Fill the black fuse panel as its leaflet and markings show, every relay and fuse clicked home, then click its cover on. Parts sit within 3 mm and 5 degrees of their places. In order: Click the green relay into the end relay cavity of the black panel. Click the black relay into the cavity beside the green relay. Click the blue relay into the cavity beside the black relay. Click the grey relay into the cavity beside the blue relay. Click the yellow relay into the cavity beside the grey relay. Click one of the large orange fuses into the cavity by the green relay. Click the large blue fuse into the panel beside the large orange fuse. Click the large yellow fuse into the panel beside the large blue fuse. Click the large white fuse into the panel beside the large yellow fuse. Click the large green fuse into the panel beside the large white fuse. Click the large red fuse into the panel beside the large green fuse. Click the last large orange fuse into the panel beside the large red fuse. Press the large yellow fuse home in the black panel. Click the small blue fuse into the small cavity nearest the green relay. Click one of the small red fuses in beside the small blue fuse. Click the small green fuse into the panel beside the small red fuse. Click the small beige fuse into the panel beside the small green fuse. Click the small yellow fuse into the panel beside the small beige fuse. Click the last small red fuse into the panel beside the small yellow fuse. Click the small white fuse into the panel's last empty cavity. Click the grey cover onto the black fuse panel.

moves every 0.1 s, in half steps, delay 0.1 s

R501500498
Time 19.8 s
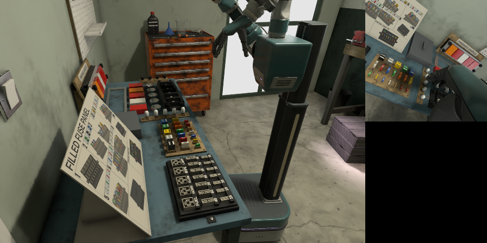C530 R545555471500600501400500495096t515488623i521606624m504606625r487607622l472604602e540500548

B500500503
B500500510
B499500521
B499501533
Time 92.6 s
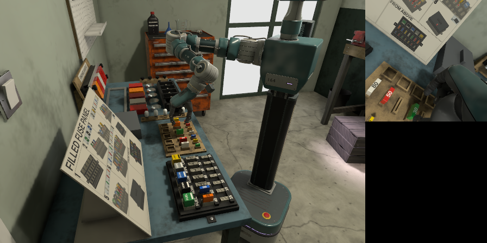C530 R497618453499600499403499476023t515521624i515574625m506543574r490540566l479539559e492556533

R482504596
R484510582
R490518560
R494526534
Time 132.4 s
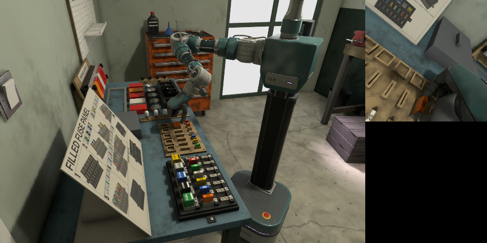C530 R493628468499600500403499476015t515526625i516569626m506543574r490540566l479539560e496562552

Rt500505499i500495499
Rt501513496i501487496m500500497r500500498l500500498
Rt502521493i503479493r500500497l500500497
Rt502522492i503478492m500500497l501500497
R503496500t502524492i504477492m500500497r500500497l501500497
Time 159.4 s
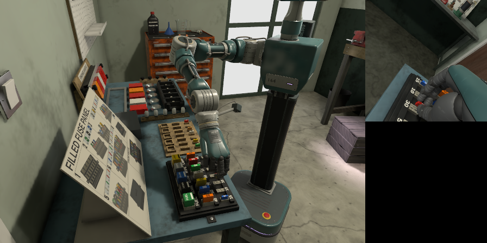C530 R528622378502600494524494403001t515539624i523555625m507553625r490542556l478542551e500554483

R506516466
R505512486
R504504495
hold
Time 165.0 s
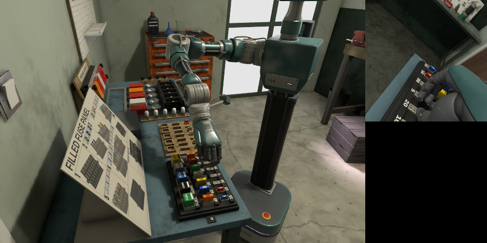C530 R523623397502600493529493405013t515533624i524561625m506561625r490540566l478539560e494555498

R482500596501504498500
R481500598501504498500
R482502596502504501500
R486506583502504501500
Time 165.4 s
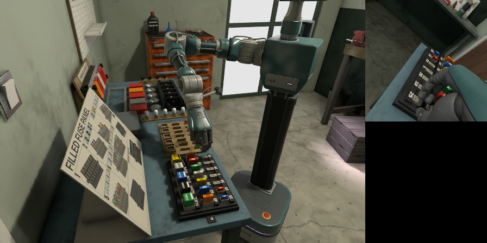C530 R518623418502600493526492404013t515533624i524561625m506561625r490540566l478539560e491556519

R489512567e506506569
R494520546501502498500
R497524524
R502518510
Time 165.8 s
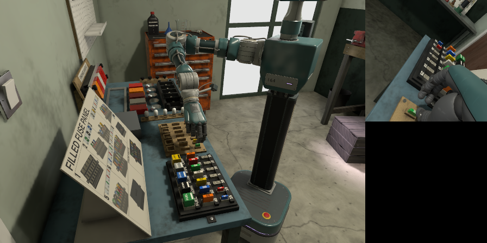C530 R516626431502600493524492403013t515533624i524561625m506561625r490540566l478539560e492557534

hold
R503498500
hold
R502500501
R502506501
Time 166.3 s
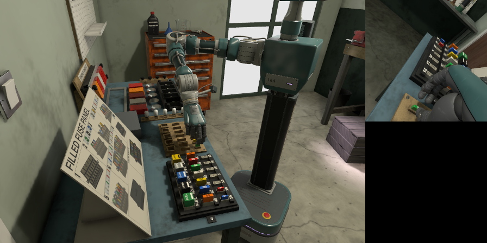C530 R515627432502600493524493403013t515533624i524561625m506561625r490540566l478539560e492558535

R502512501
R502516501
R503518500
R503512500
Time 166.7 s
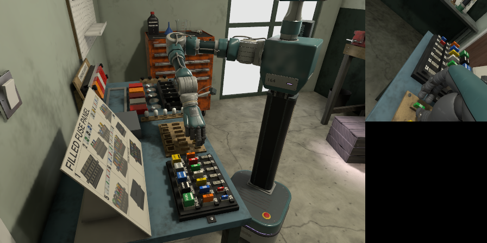C530 R515630432502600493524493403013t515533624i524561625m506561625r490540566l478539560e492559535

hold
hold
Rt500502500i500497500m500497500
Rt500504500i500495500m500495500
Rm500495500
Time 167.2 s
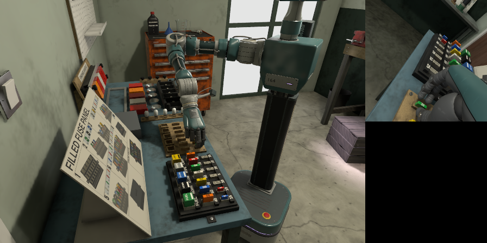C530 R515631432502600493524493403011t515534624i524560625m506560625r490540566l478539560e492560535

Rt500504500i500495500m500495500
Rt500503500i500495500m500495500
Rt500502500i500495500m500495500
Rt500503499i499498499m500498499
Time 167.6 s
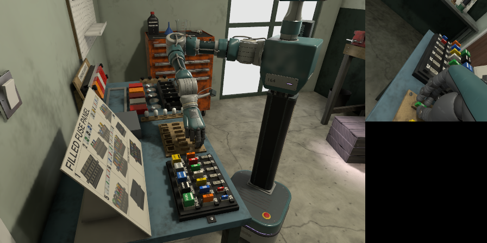C530 R515631432502600493524493403003t515537625i524555626m506554626r490540566l478539560e492560535

Rt501509497i499497498m500497497r500500498l500501498
Rt501515494i498496497m499495496r500500497l501500497
Ri498495498l501501497
R503496500i498493497m499494497r500500497l501501497
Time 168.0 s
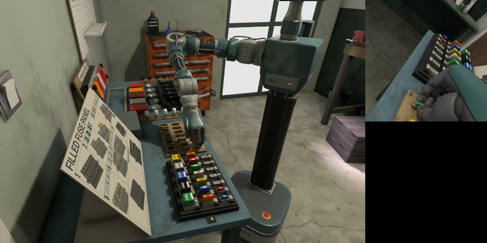C530 R515631432502600493524493403001t515539624i524555625m506554625r490540564l479539557e492560535

R503478500t501512496m500493497r500500497
R504460495l500500498
R511452475i499493498r500500497l500500498
R516458448
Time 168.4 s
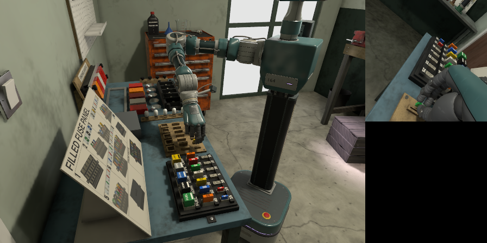C530 R515626431502600493524493403001t515538624i523554625m506554625r490540561l479540555e492559535

R520474419t502513496m499494497r500501497l500501498e495478415
R523492401e498482397
R527498393e506486388
R527500393r500501498l500501498e513496389
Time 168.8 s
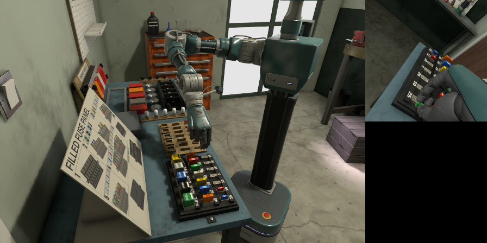C530 R519622413503600494524494403001t515538624i524554625m506554625r490541558l478541552e491554519

R527498393499502502500
R527500396
R525502408t501513495r499501499
R519504424
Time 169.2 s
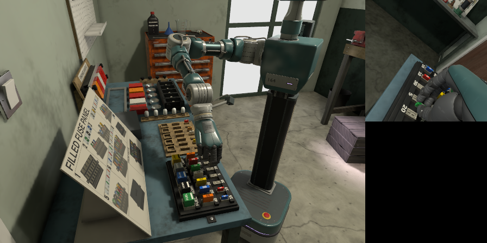C530 R525622390502600494524494403000t515538624i524554625m506554625r490542556l478542551e495554495

R514512448
R509516465
R506512484
hold
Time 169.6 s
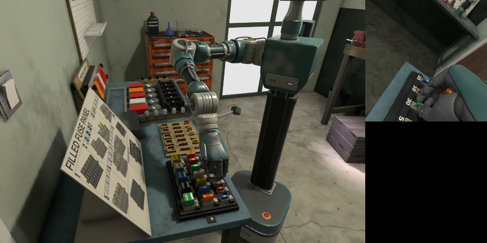C530 R527625379502600494524494403000t515538624i524554625m506554625r490542556l478542551e499557483

hold
hold
R503504500t502516494i498492496m500493496
R503508500t502520492i498490496m500491496
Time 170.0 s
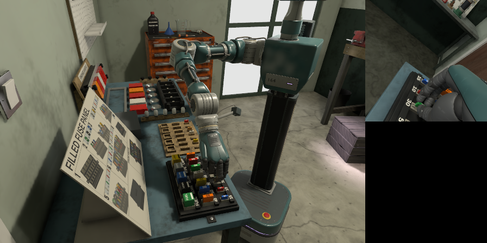C530 R527625379502600494523493403000t515538624i524554625m506554625r490542556l478542551e500557483

R503512500e502504494
R503512500i498490496m499490495r500501500e502504494
R503514503t502520492e501508496
R503518503e501510496
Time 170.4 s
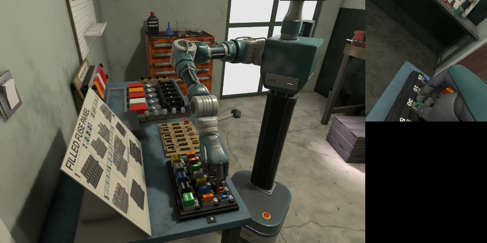C530 R527627379502600493523493403000t515539624i524554625m507554625r490543556l478542551e500558482

R502522501
R502526501
hold
hold
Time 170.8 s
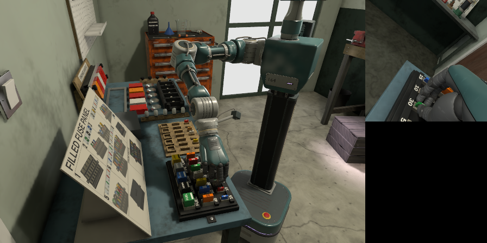C530 R527628379502600493523493403000t515539624i524553625m507553625r490543556l478542551e500558482

R502508504
R502500504
R503500503
hold
